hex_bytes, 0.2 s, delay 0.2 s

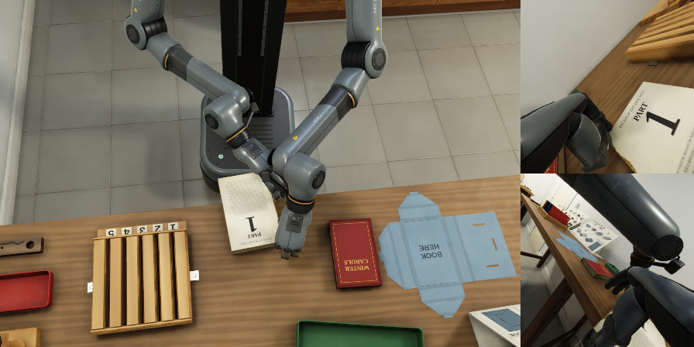R 90 1074 467, 31 89 -32, 60 -45 -67, 91, tips 19 -11 122, 28 96 125, 6 97 125, -17 97 121. L 110 1086 301, -1 100 -5, 20 5 98, 0, tips 23 -43 81, 23 -47 124, 6 -44 75, -13 -40 67. Base. Camera 1975, 5 91 41, 100 -5 0

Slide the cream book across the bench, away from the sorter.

80080080080080080039E7F4810801800800800800800800800800800800800800800800800FFF8008008008008008008008008008008008007FE800804
